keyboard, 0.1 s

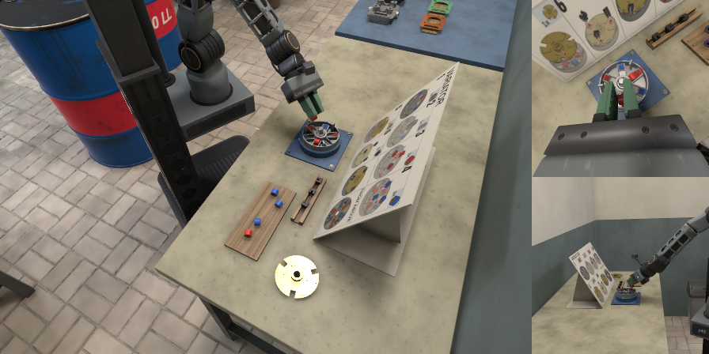R 101 601 682, 43 61 -66, -83 0 -55, 13. Base. Camera 706, -4 79 61, 100 5 0

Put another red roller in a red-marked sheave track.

> f10 s1 x13
